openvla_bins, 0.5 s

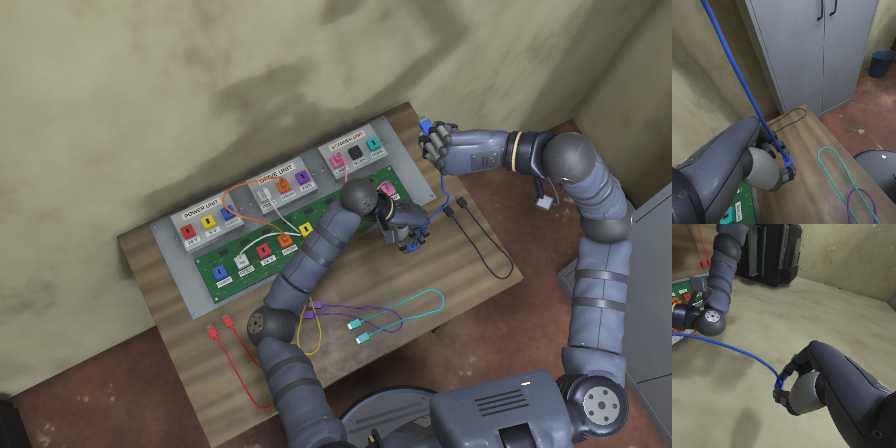R 154 -148 1043, -47 -58 66, -86 47 -20, 4, tips 15 34 124, 16 60 125, 6 45 63, -10 43 56, -22 42 50. L 165 46 1404, 10 65 75, -92 36 -18, 6, tips 15 -31 125, 16 -60 126, 6 -44 74, -10 -40 66, -22 -39 60. Base. Camera 1489, 3 -35 -94

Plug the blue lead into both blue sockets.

128 128 128 128 128 128 0 128 128 128 128 128 128 128 128 128 128 128 128 128 128 128 128 128 128 128 128 128 0 131 105 116 132 149 116 128 128 125 128 128 124 129 128 125 128 128 128
